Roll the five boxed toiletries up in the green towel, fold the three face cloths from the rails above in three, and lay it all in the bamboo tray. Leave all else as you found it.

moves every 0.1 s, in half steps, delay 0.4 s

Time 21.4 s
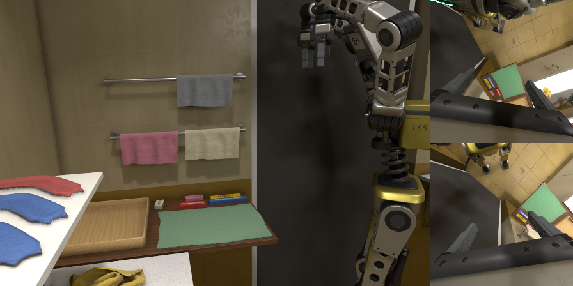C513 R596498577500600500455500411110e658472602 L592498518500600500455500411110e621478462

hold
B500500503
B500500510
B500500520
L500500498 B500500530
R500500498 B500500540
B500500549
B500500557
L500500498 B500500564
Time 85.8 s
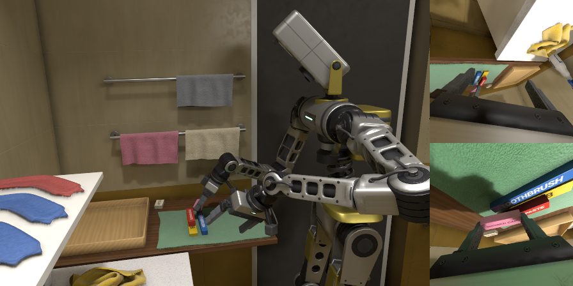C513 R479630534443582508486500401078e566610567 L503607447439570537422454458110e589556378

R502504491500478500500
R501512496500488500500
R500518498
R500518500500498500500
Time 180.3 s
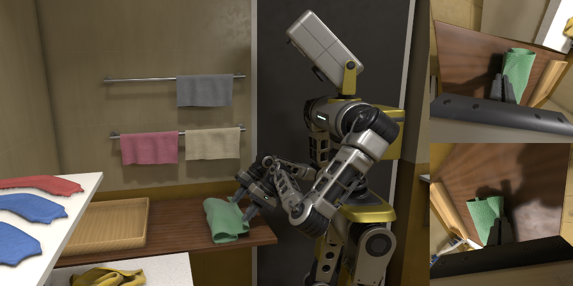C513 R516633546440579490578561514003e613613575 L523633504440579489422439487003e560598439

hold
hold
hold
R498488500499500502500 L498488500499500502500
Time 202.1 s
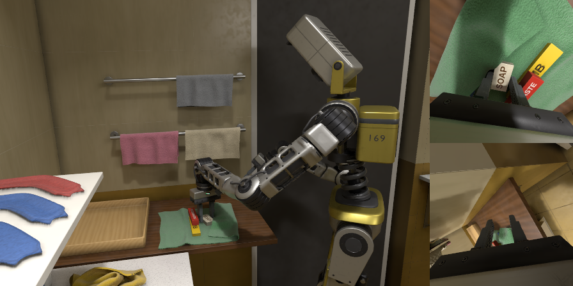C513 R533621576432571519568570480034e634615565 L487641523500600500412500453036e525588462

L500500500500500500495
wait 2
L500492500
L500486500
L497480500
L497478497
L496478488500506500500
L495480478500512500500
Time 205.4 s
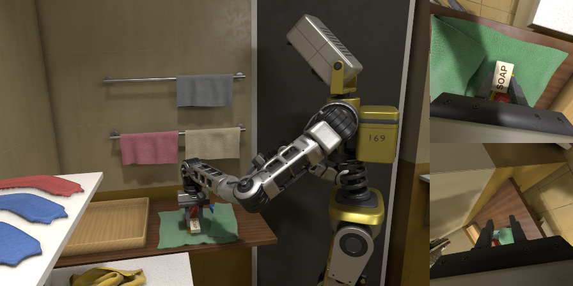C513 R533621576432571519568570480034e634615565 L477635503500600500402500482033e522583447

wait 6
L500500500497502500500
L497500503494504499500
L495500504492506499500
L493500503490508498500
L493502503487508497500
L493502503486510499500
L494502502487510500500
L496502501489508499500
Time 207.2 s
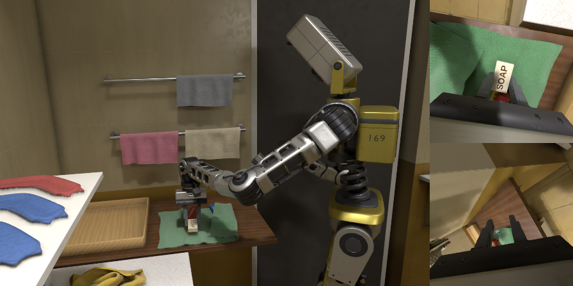C513 R533621576432571519568570480034e634615565 L475636503501599486400500492033e519580456

hold
L500504500
hold
hold
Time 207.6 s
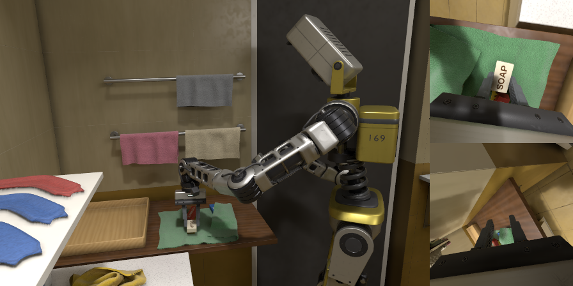C513 R533621576432571519568570480034e634615565 L474637503501599483400500494033e519580457

hold
L500500500499500498511
hold
hold
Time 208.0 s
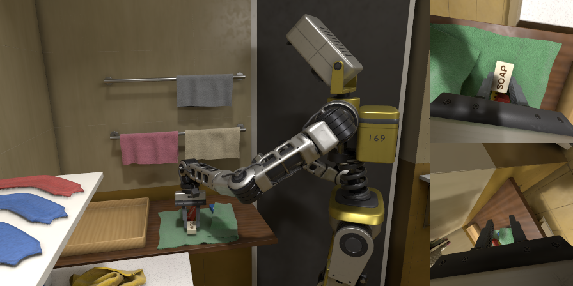C513 R533621576432571519568570480034e634615565 L474638504501599483400500494033e519580457

hold
hold
hold
L500492500
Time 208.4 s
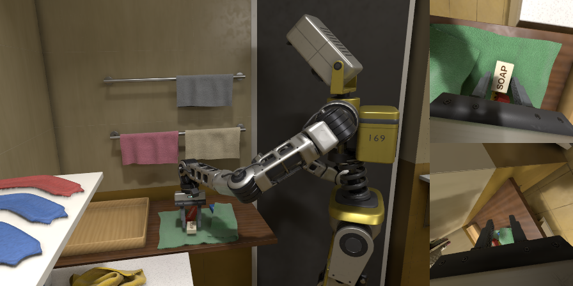C513 R533621576432571519568570480034e634615565 L474638504501598482400500494044e519580458

L500486500
L498478501501500502500
L500474503501500502503
L501472502503498500500
L504472505506496501500
L513472510511492501500
L527474514517488502503
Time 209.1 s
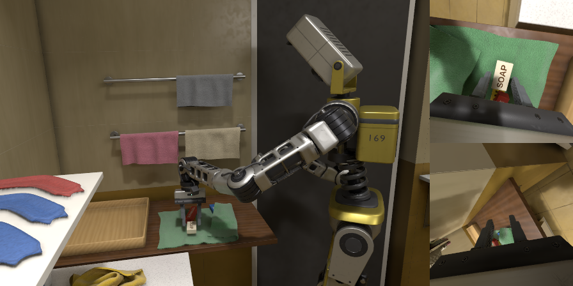C513 R533621576432571519568570480034e634615565 L474635504501599483400500494044e519580457

L537480517520486502500
L542484520521486501503e515512465
L544488526523492502500
L547490529521498504500
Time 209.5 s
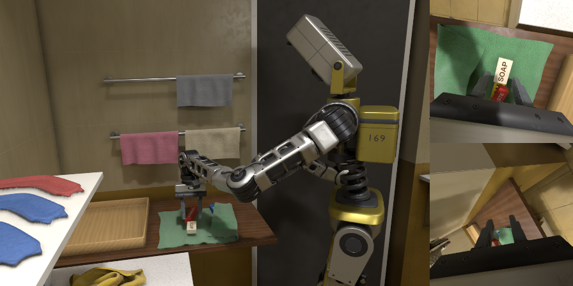C513 R533621576432571519568570480034e634615565 L475629505501599487400499491047e518579455

L546496532518500503500
L544496532517500502503
L536498525514500501500
L525498518510500502500
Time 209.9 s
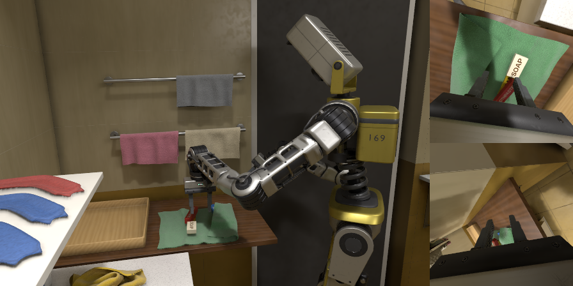C513 R533621576432571519568570480034e635615565 L485625510499600505402500482053e523583446

L513500510
L504500505502500499500
hold
hold
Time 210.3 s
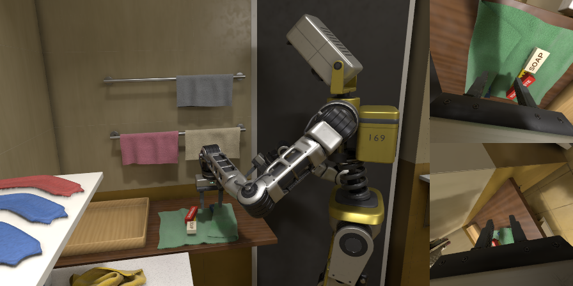C513 R533621576432571519568570480034e635615565 L493624516497599515402500482056e525586444

L498504501501500494497
L497506503498500488495
L495506504498502481496
L494508505498504476495
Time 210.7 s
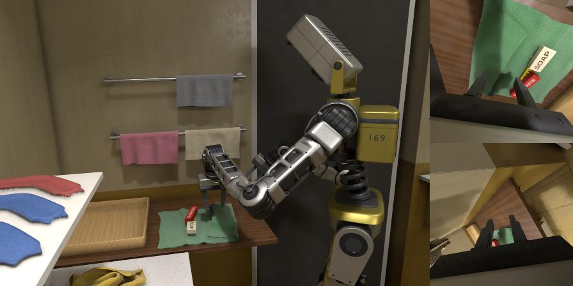C513 R533621576432571519568570480034e635615565 L495624517497598517402500482056e526586444

L491510505497502471495
L491510505498502468495
L492510506498502468495
L492510506496504470495
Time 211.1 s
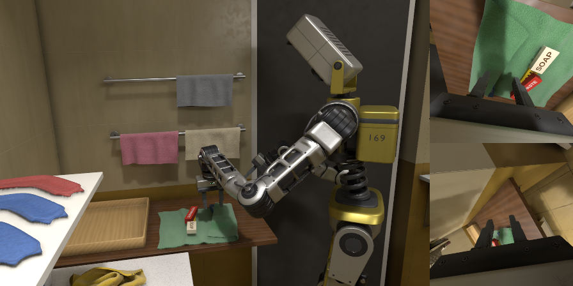C513 R533621576432571519568570480034e635615565 L494625517505599517402508483049e525586446

L491508508496504470494
L489508506498502468495
L491508505497502471497
L493506503497502477497
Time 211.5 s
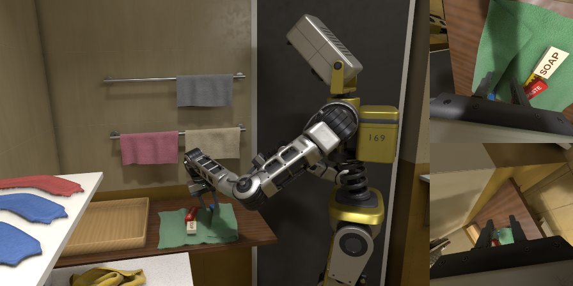C513 R533621576432571519568570480034e635615565 L492627518527595515406529484039e522584455

L495504504497502484500
L497504503498500488500
hold
hold
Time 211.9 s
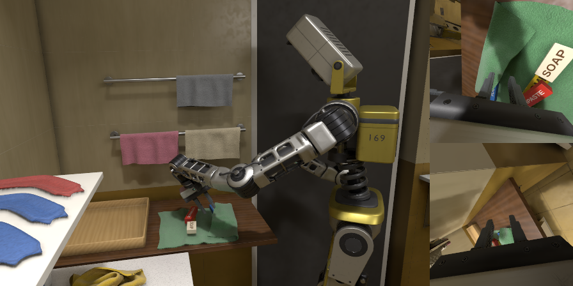C513 R533621576432571519568570480034e635615565 L490629520550586511416552485028e518578470

hold
L502500496500500500500
L504502492500500500505
L507506489
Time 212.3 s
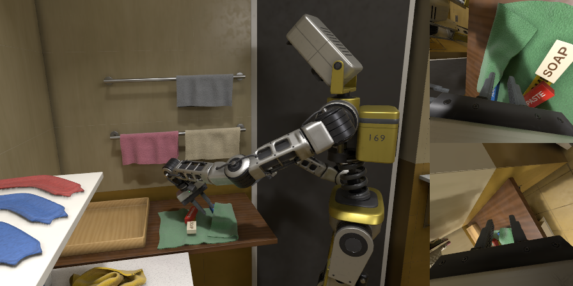C513 R533621576432571519568570480034e635615565 L490630520557582510420558485028e517575474

L510508490500500500503
L511508494
L512510496
L512514498
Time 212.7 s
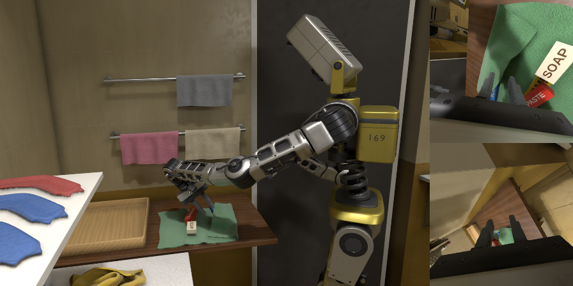C513 R533621576432571519568570480034e635615565 L490630520556582510419557485033e517576473

L511516501
L510516502
L510514502
L508510501
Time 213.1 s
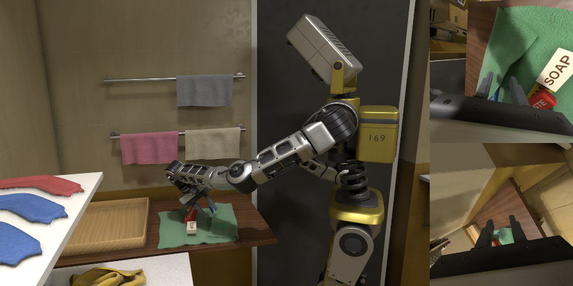C513 R533621576432571519568570480034e635615565 L492632518556582510419557485036e519579469

L506508501
hold
hold
L500500500
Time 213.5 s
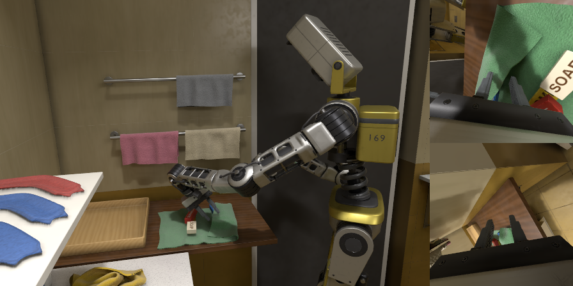C513 R533621576432571519568570480034e635615565 L494635518556582510419557485036e520581469

hold
L500500500500502500464
hold
hold
hold
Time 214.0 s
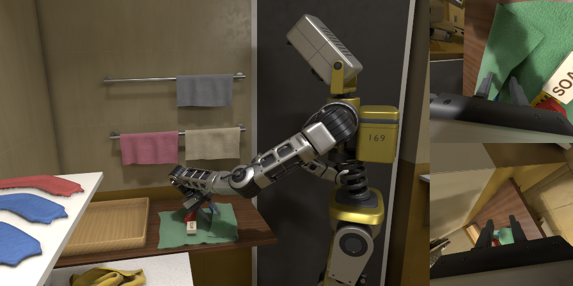C513 R533621576432571519568570480034e635615565 L495636518556582510419557485036e520582468

hold
hold
hold
L500494500502498506500
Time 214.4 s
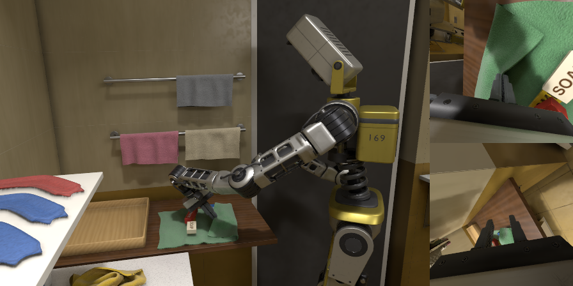C513 R533621576432571519568570480034e635615565 L495636518556582510419557486002e520582469

L503486500507498512500
L507478499509498518500
L513472500510498522500
L518468501511496527500
L523466500513496528500
L528464500511496530500
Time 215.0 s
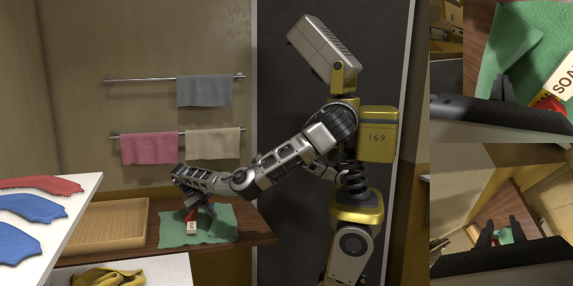C513 R533621576432571519568570480034e635615565 L495635519553584512417554486002e521583465

L532464502508496532500
L538472503506494533500
L542480502506492533500
L547488501505492535500
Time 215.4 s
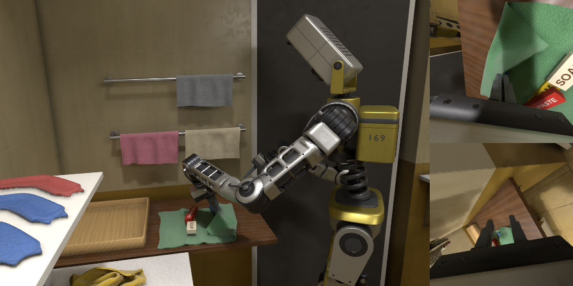C513 R533621576432571519568570480034e635615565 L499628518535591520408538488002e525587452

L550492501505492535500
L552498501501492533500
L557506500497492531500
L561520502494492528500
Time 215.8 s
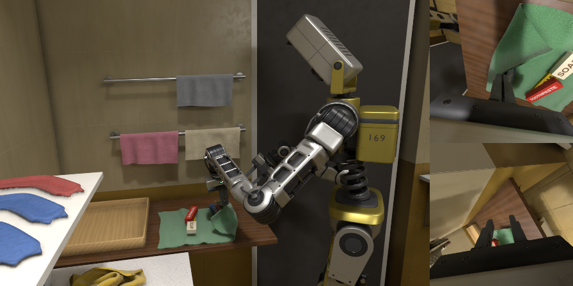C513 R533621576432571519568570480034e635615565 L508622519507596527402512484002e531590439

L564534502490492526500
L560542501488494520500
L552546501487494516500
L541546500486496511500
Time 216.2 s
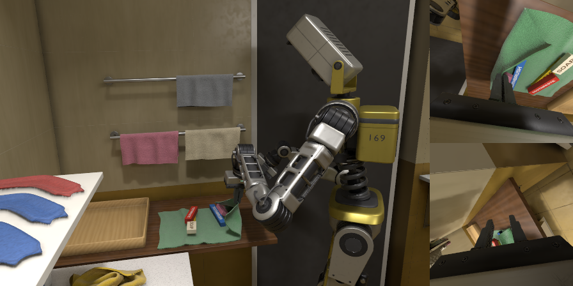C513 R533621576432571519568570480034e635615565 L518621519485595527403491479002e535593436

L531544500485498507500
L521536501488500502500
L516528500489500499500
L507518499492500499500
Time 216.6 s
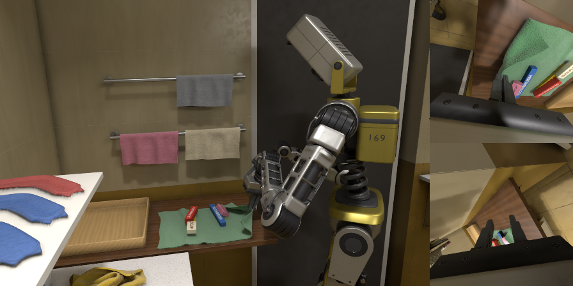C513 R533621576432571519568570480034e635615565 L531630519469593519407474476002e542599440

L502510499494500499500
L499504498
L500502500
hold
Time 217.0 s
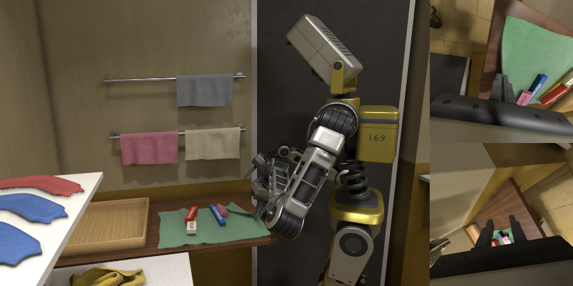C513 R533621576432571519568570480034e635615565 L536638519467594509407469478002e545603445

hold
hold
hold
L502500499500500500510
L502500499500500500511
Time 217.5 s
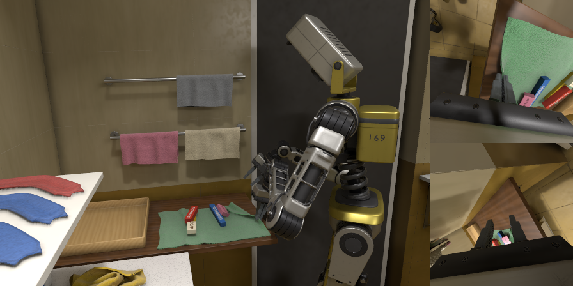C513 R533621576432571519568570480034e635615565 L536639519467594508407469478002e545603445

L502498499
L503496500500500500510
L501494502
L498488501500502500511
L495476504503512507500
L489464506505524516509
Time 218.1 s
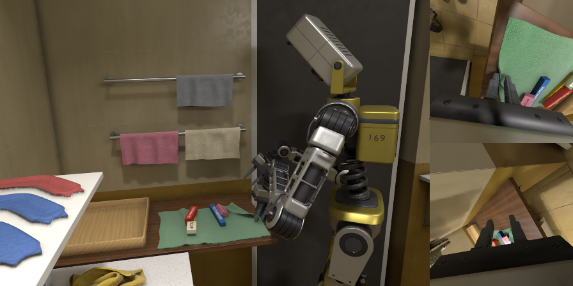C513 R533621576432571519568570480034e635615565 L537639519467594508407469478013e545603445

L485464507504530517500
L482470509499530514507e468478495
L480480511490530513500
L479486515483532511508
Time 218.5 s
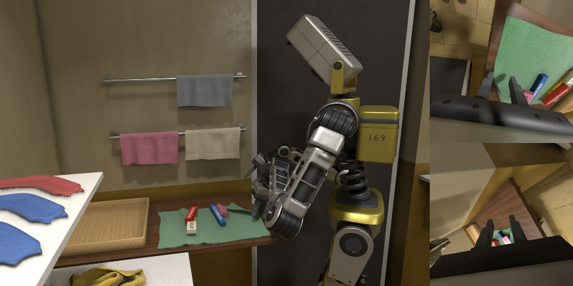C513 R533621576432571519568570480034e635615565 L536635519464593511407466483043e543601444

L477490516482532509500
L474490519482530509507
L474492519481530508500
L472494520481532508507
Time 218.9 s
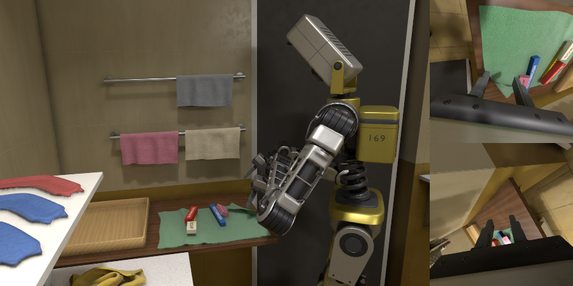C513 R533622576432571519568570480034e635615565 L533630521458589517410457502050e538598444

L471496521481532508500
L474496521481530508505
L475498520479530506500
L475500517478528505504
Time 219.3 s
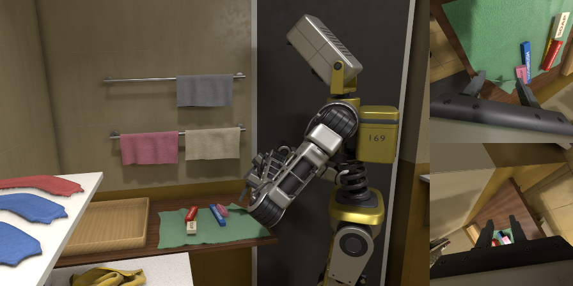C513 R533621576432571519568570480034e634615565 L528628525456588515417453529065e532594449

L477500516477528500500
L477502516476526499503
L477504516473526499500
L477504516473526499504
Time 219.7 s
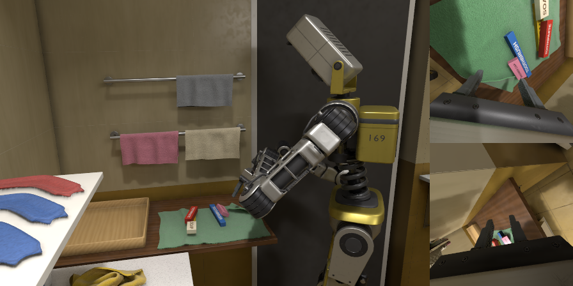C513 R533621576432571519568570480034e634615565 L521627530454588512431456557081e525589456

L476502515474526500500
L477504513474528500504
L479506515474528500500
L477506516474526500500
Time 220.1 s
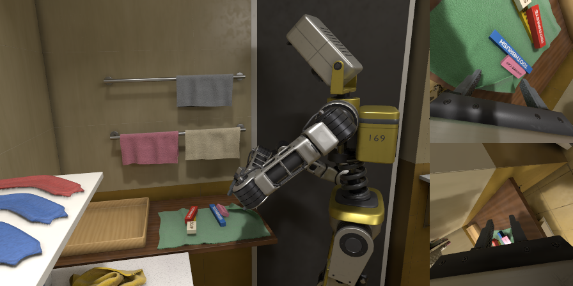C513 R533621576432571519568570480034e634615565 L517627533456589505442467575084e523586461

L479506515476522499500
L482506512479520499504
L486506509484516500500
L491504505492510499500
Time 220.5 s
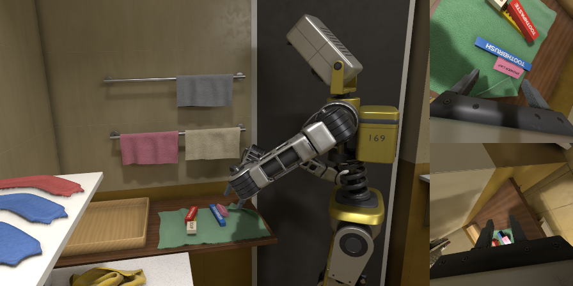C513 R533621576432571519568570480034e634615565 L512628536456590496459483590092e520581468

L494502502496506501500
L498500501
L500500500500500500500
hold
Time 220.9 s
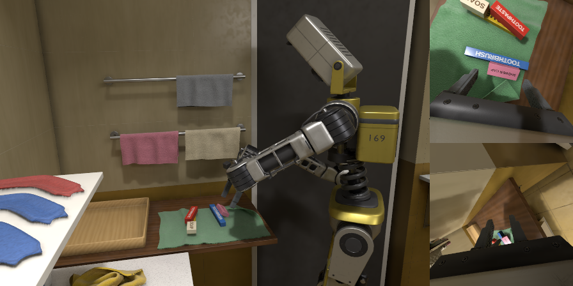C513 R533621576432571519568570480034e634615565 L508630539455589489473498596096e519578474

hold
L497504500
L494510499
L492516499
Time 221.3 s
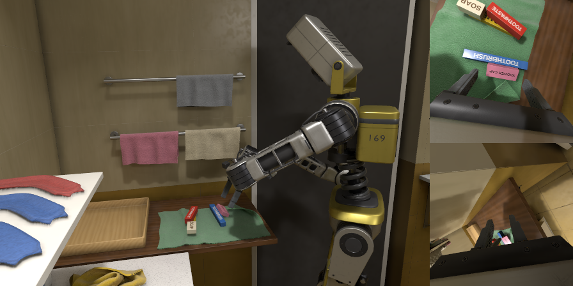C513 R533621576432571519568570480034e634615565 L507630539454588488475500597096e519578475

L489520499
L489524499
L489524499
L489522499
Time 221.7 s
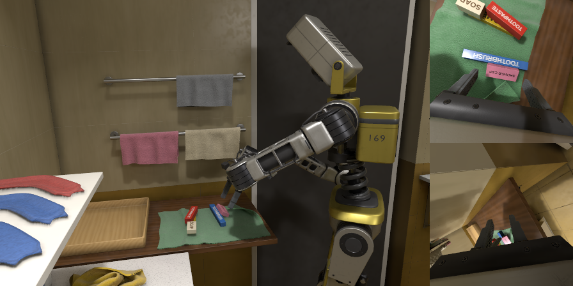C513 R533621576432571519568570480034e634615565 L506631539455588488475500597096e519578474

L492520499
L494516499
L494510499
hold
